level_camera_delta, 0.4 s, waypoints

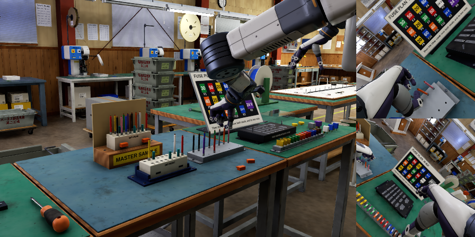R 547 51 1380, 0 100 0, -80 0 60, 96, tips 15 -12 123, 21 106 124, 4 106 125, -13 107 122, -28 104 102. L 180 289 1218, -4 100 7, 47 8 -88, 6, tips 18 -32 106, 18 -62 108, 6 -44 74, -10 -40 66, -22 -39 60. Base. Camera 372, 0 20 98, 100 -2 0

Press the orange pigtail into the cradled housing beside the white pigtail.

R499500499 L501516501501500500500t500500500i500500500m500500500r500500500l500500500
